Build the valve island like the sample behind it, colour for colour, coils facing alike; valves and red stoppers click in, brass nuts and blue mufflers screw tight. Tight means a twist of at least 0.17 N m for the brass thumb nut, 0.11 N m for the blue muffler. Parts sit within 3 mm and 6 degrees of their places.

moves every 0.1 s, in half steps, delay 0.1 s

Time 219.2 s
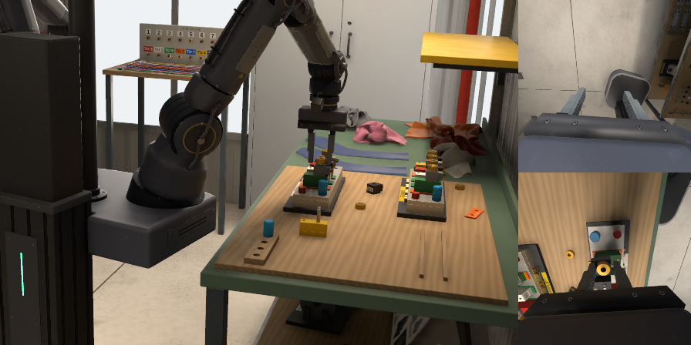C515 R538607674500600500402500518032e508503618 L370597746499600500596501473070e349497683

R501498498502406501500
R499498497503388499500
R499498497501382498500e508506488
R499498497501380498500
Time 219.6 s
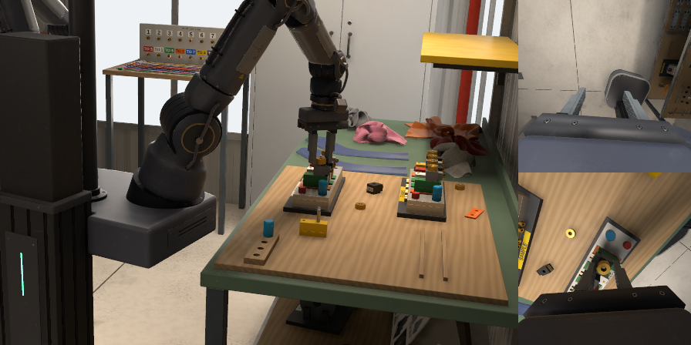C515 R538607674500600501414500450032e508503617 L370597746499600500596501473070e349497683

R499498497500380500500
R499498497500380500500
R499498497500380500500
R499498497500382500500e510508489
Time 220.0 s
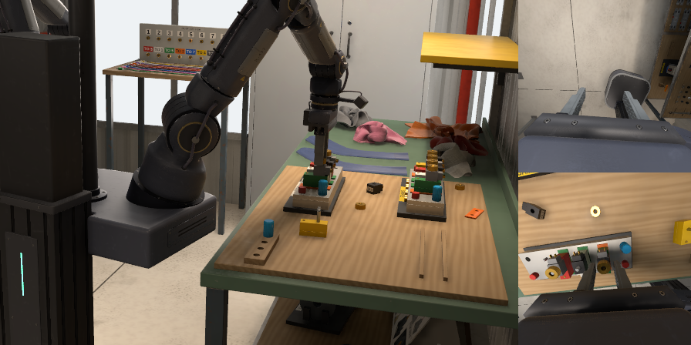C515 R538607674499600500482500402032e510504615 L370597746499600500596501473070e349497683

R498498499501380498500
R501498498501382498500
R499498497500380500500
R499498497500380500500e513510488
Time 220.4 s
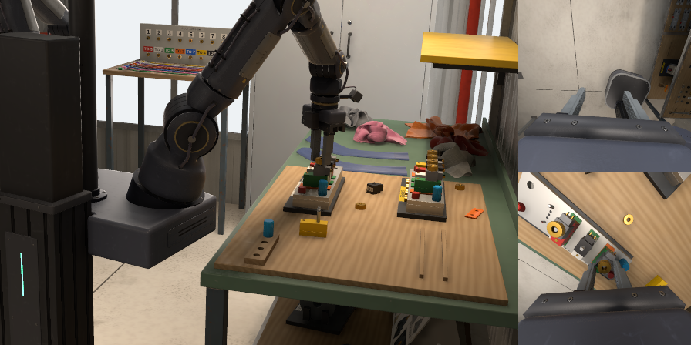C515 R538606674500600500562501422032e511505614 L370597746499600500596501473070e349497683

R499498497500378500500
R499498497501380498500
R498498499501380498500e513512487
R498500499500380500500
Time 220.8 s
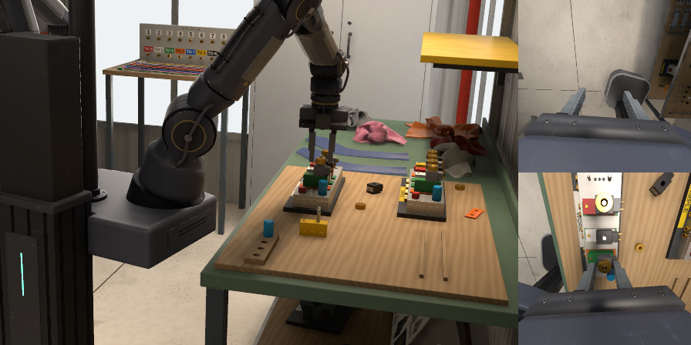C515 R538606674500600500600500497032e514507611 L370597746499600500596501473070e349497683

R501500498500380500500
R501498498501380498500
R499498497501380498500e518518482
R496498498500380500500
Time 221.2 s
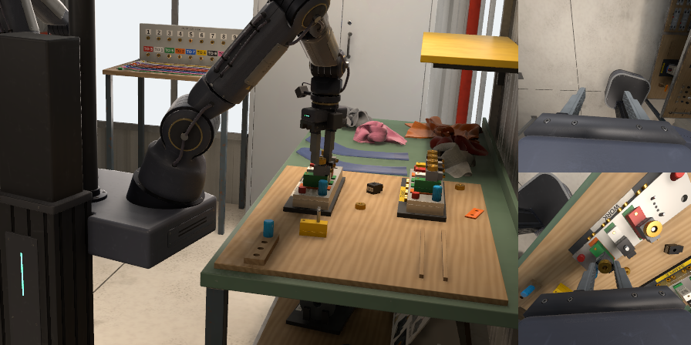C515 R539606674500600500575500566032e517510609 L370597746499600500596501473070e349497683

R498500499500380500500
R499498497501382498500e522526482
R499498497501382498500
R499500497500382500500
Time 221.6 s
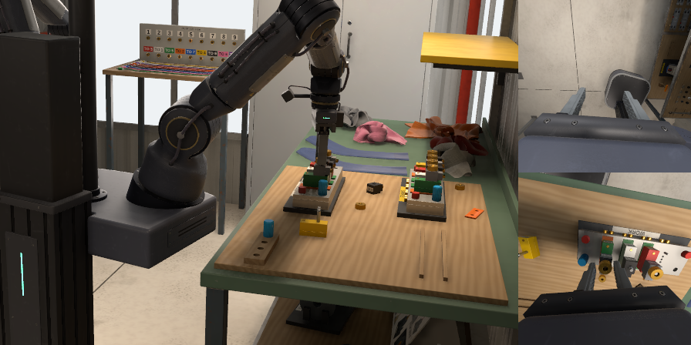C515 R538606674500600500487500599032e522515605 L370597746499600500596501473070e349497683

R498500499500382500500
R498498499500394500500e525534481
R498498499500418500500
R499498497500446500484
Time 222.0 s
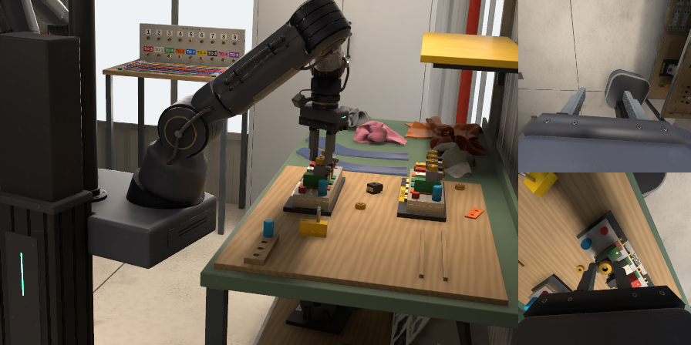C515 R538606674500600500421500561032e527521601 L370597746499600500596501473070e349497683

hold
R498498499
hold
hold
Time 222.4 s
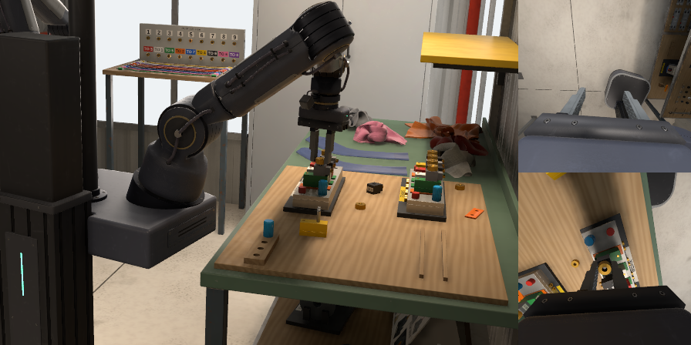C515 R538606674499600500412500547024e528524600 L370597746499600500596501473070e349497683

hold
R500500500503512499492
R500500500501532498500
R499500497500564500500
R499500497500594500500
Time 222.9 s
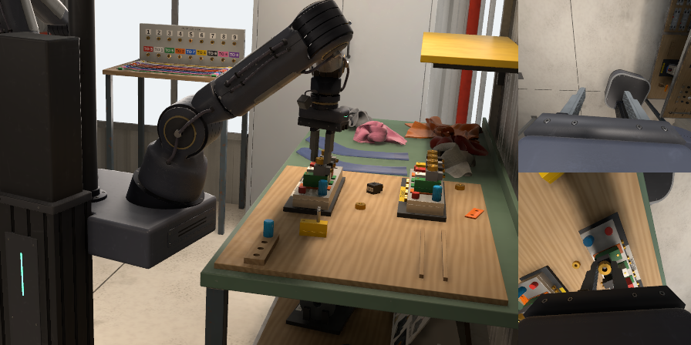C515 R538606674500600500415500553024e528523601 L370597746499600500596501473070e349497683

R499500497500614500500e477468515
R501500498500620500500
R502500496500620500500
R500500496500620500500
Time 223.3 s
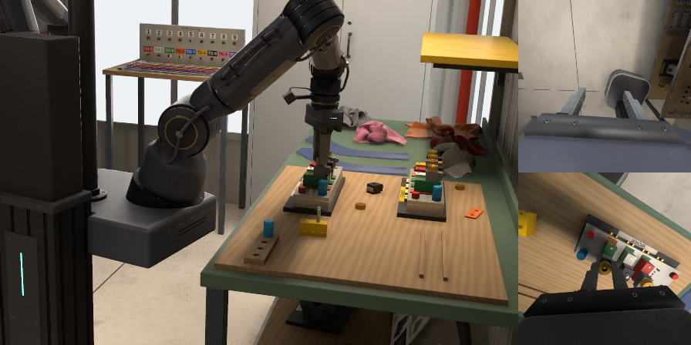C515 R538606674499600501478499597024e523516604 L370597746499600500596501473070e349497683

R500500496497618501500e480478517
R500500496497618501500 L499498497
R501500494497620501500
R501500494497620501500
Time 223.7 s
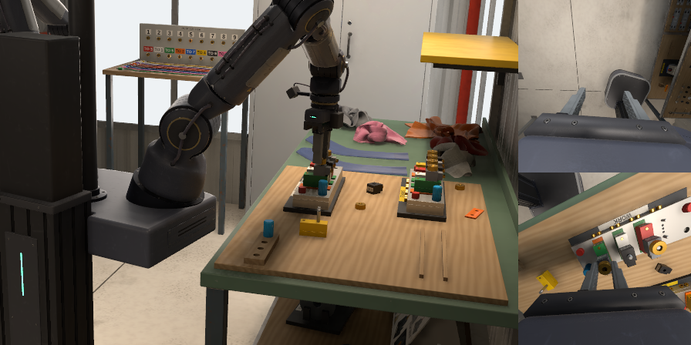C515 R538606675500600501550499587024e518511608 L370597746499600500596501473070e349497683

R499500493497622501500e487488513
R498500495499622502500
R498500495499620502500
R498500495499618502500
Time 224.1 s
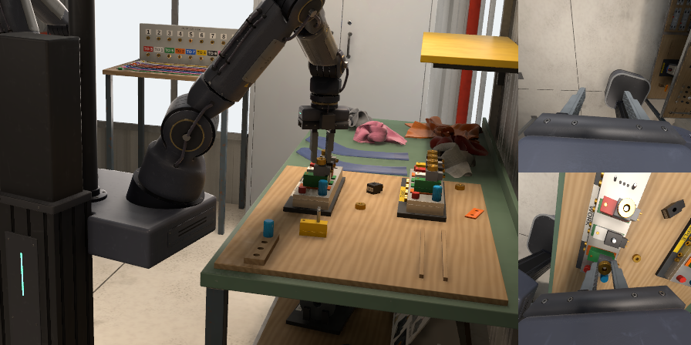C515 R538606674500600501600500507024e514508611 L370597746499600500596501473070e349497682

R497500496497618501500
R497500496497618501500e495494509
R497500496497620501500
R496500496500622500500
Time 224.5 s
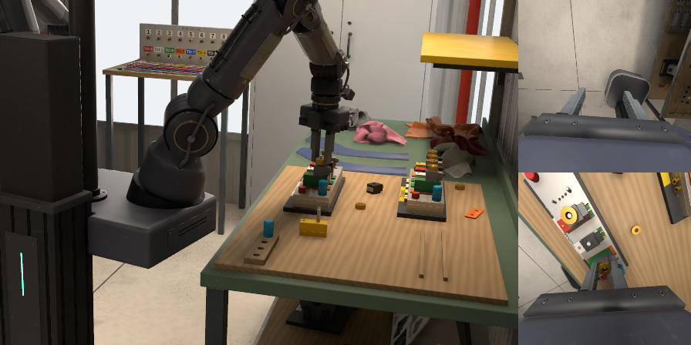C515 R539607674500600501571501430024e512506613 L370597746499600500596501473070e349497682

R496500496498620499500
R496500496499620502500
R495500497499618502500
R495500497499618502500e497500505
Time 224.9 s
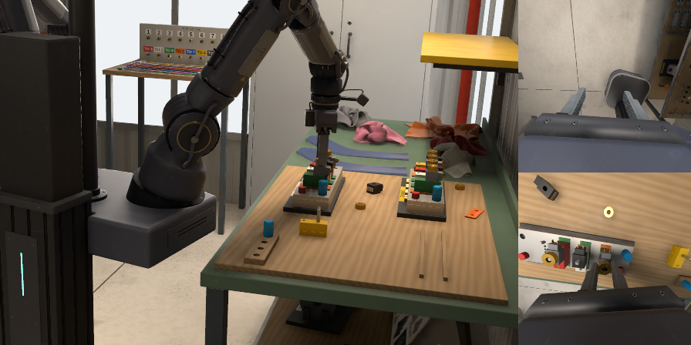C515 R539607674500600501492501400024e510504615 L370597746499600500596501473070e349497682

R495500497499622502500
R496500498499618502500
R496500500499620502500
R496500500500620500500
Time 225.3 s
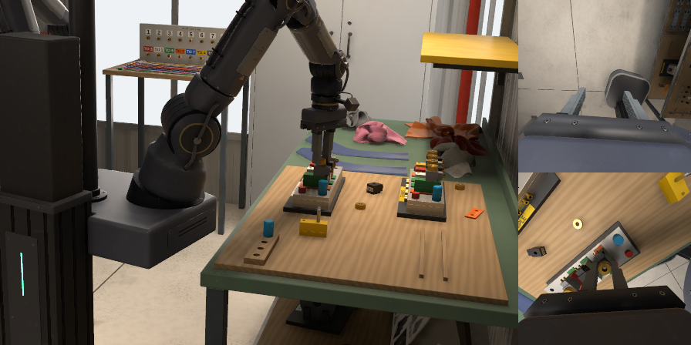C515 R539607674500600500420500440024e509504616 L370597746499600500596501473070e349497682

R496500498500606500500
R496500498500582500500
R498500499500554500500
hold
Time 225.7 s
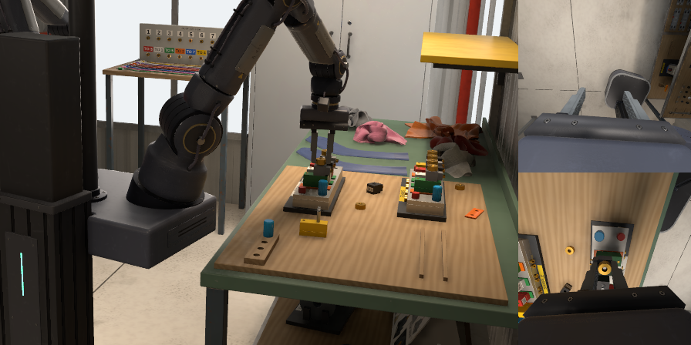C515 R538607674499600500401499511024e507503618 L370597746499600500596501473070e349497682

hold
hold
R498500499501500498510
R498500499501500498509
hold
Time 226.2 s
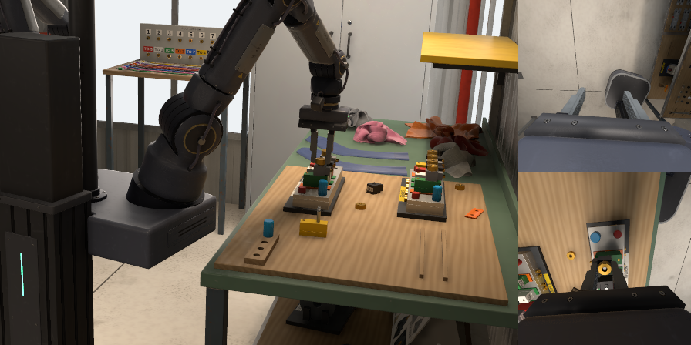C515 R538607674500600500402500521024e507503618 L370597746499600500596501473070e349497682

hold
hold
R499498497
R499498497500488500500
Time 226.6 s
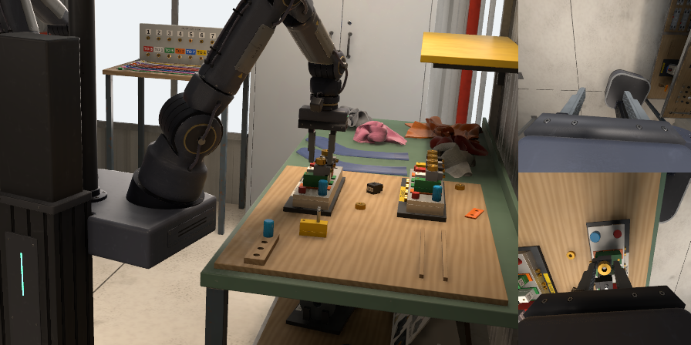C515 R538607674500600500402500521033e507503618 L370597746499600500596501473070e349497682

R499498497500466500500
R499498497500436500500e508504493
R499498497500406500500
R499500497500388500500
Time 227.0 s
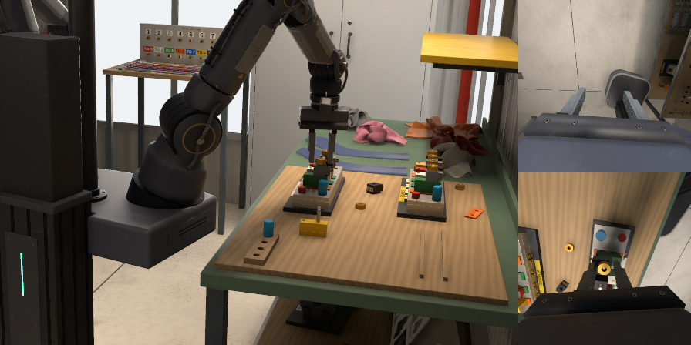C515 R538607674500600500401500489033e508503618 L370597746499600500596501473070e349497682

R498500499500382500500
R498498499500382500500
R498498499500380500500e510506489
R499498497500382500500
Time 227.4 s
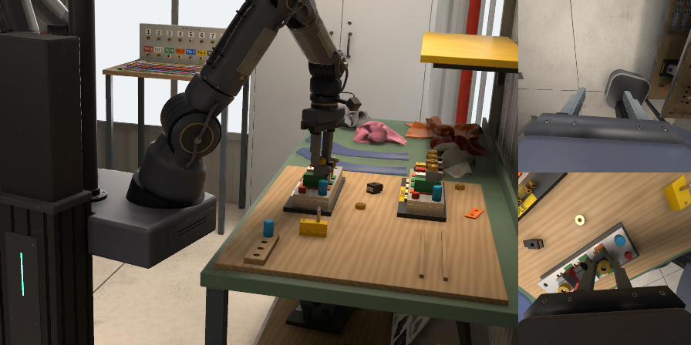C515 R538607674500600500443500418033e509504617 L370597746499600500596501473070e349497683

R500500496500380500500
R499498497502380501500
R498498499502378501500
R500498500501382498500e511510488
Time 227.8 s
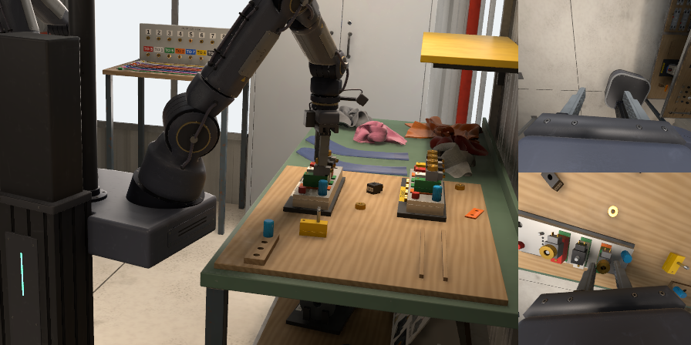C515 R538607674499600500515500401033e511505615 L370597746499600500596501473070e349497683

R501500498501378498500
R499500497500382500500
R498498499500380500500
R498498499501380498500
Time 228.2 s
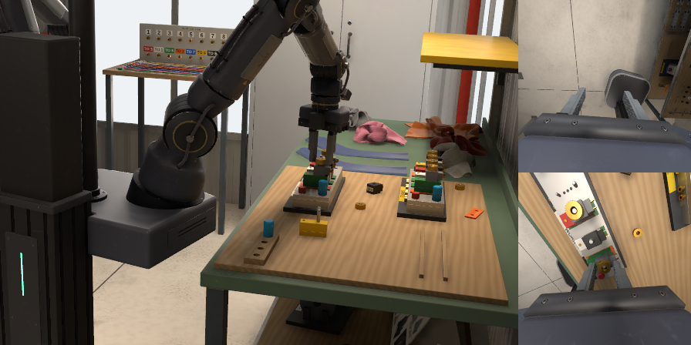C515 R538607674499600500590501456033e513507613 L370597746499600500596501473070e349497682

R499498497501382498500e514512485
R499498497500380500500
R499500497500380500500
R498500499501378498500
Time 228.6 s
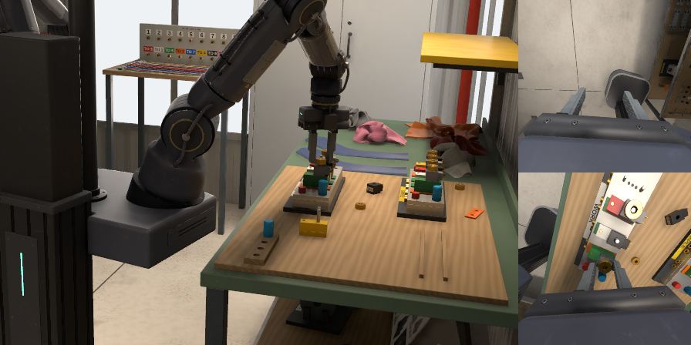C515 R538607674499600500596501528033e516509610 L370597746499600500596501473070e349497682

R499498497501380498500e518518482
R499498497500380500500
R499500497500380500500
R498500499501380498500
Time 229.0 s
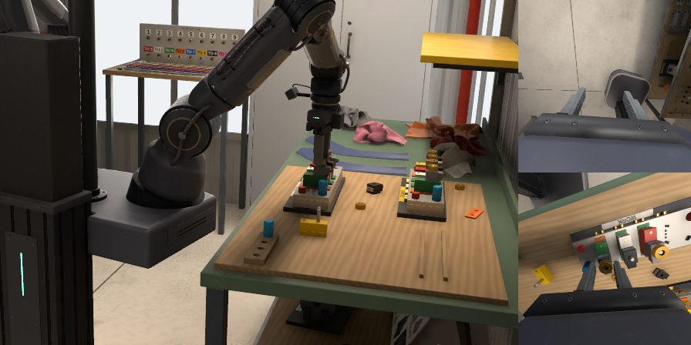C515 R538607674499600500530500595033e519513607 L370597746499600500596501473070e349497683

R498498499501382498500e524528479
R499498497500380500500
R499498497500380500500
R498498499500394500500
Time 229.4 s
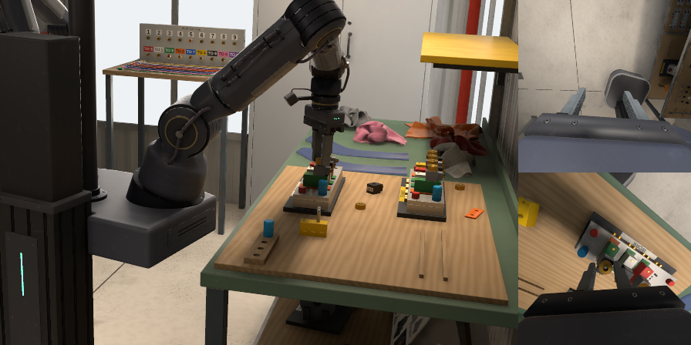C515 R538607674500600500457500590033e524518603 L370597746499600500596501473070e349497683

R498498499501416498500e519528485
R498500499500448500484
R499500497500476500500
hold
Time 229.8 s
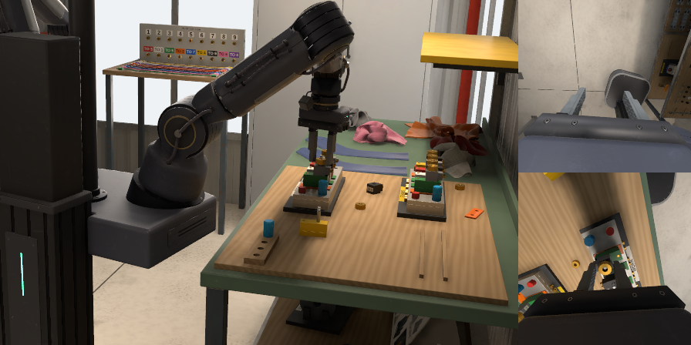C515 R538607674499600500412500548033e528524600 L370597746499600500596501473070e349497683

hold
hold
hold
R499498497500514500492
R499498497500534500500
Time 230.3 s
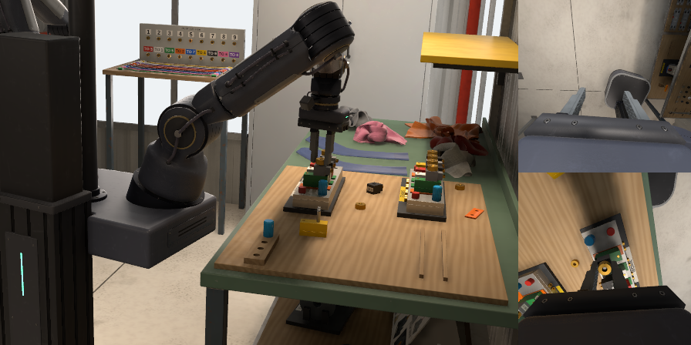C515 R538607674499600500412500547024e529524600 L370597746499600500596501473070e349497682

R499498497500564500500
R499498497500594500500
R499498497500614500500e476468517
R501498498500620500500
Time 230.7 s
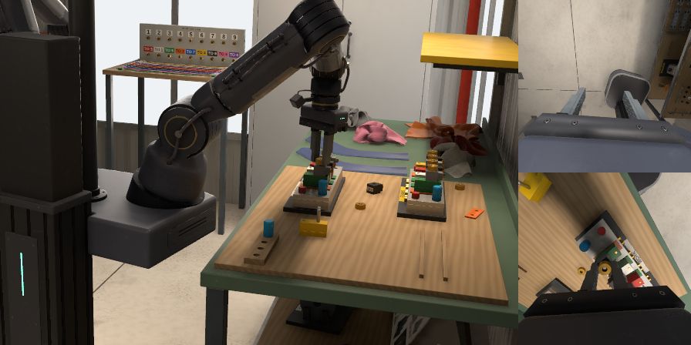C515 R538607674499600500439499579024e525520602 L370597746499600500596501473070e349497682

R501498498498622499500
R502498496498618499500
R500498496498622499500
R500498496498622499500e481480515
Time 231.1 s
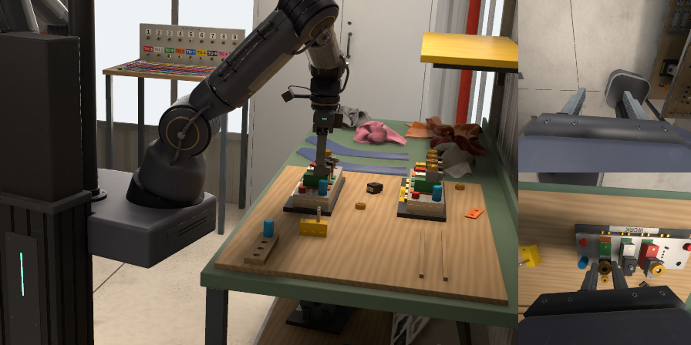C515 R538607674499600501508499600024e520513606 L370597746499600500596501473070e349497683

R500498496497620501500
R501500494499622502500
R499500493499622502500
R499500493497622501500
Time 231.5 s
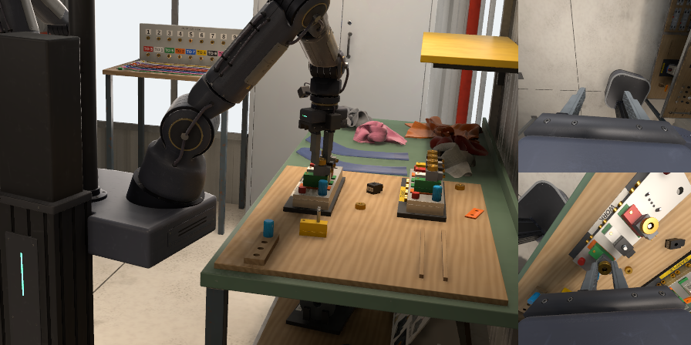C515 R538607675500600501587500550024e516509609 L370597746499600500596501473070e349497682

R498500495496620503500e492492512
R497498496499622502500
R497498496499622502500
R497498496499620502500
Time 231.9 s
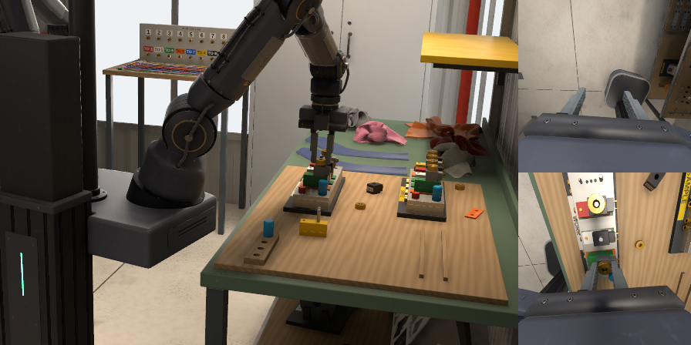C515 R538607674500600501594501465024e513507612 L370597746499600500596501473070e349497682

R497500496497620501500
R497500496498622499500e494496508
R497500496498620499500
R496500496499618502500
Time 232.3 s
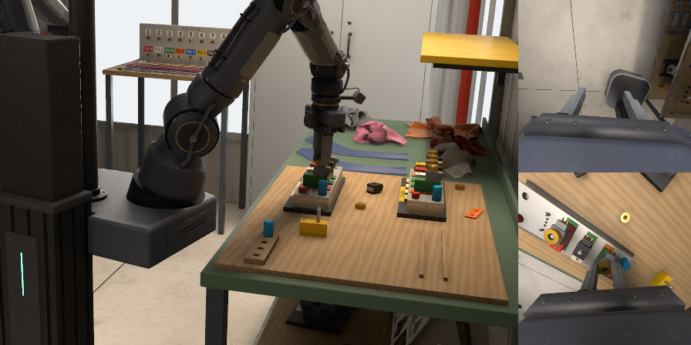C515 R539607674500600501534501406024e511505614 L370597746499600500596501473070e349497682

R495500497499618502500
R495500497497622501500
R496500498497620501500
R496500498499622502500
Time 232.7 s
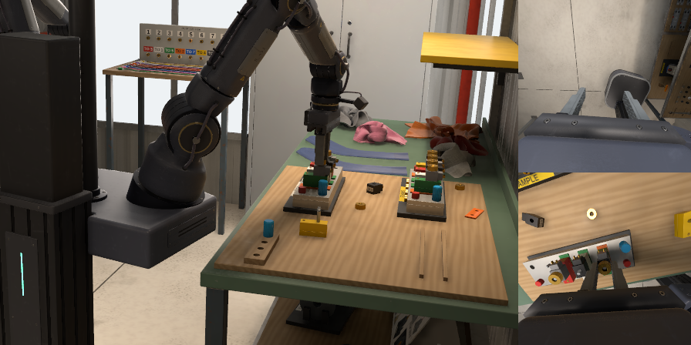C515 R539607674500600501462501407024e509504616 L370597746499600500596501473070e349497682

R496500498500620500500e496498503
R496500498500620500500
R496500498500604500500
R498500499500582500500
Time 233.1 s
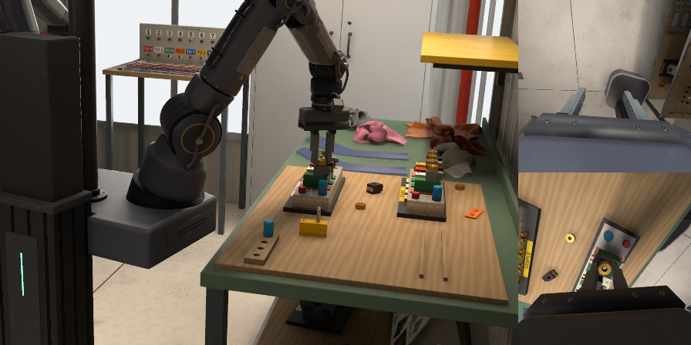C515 R539607674500600500405500469024e508503617 L370597746499600500596501473070e349497682

R498500499500552500500
R498500499500524500500
hold
hold
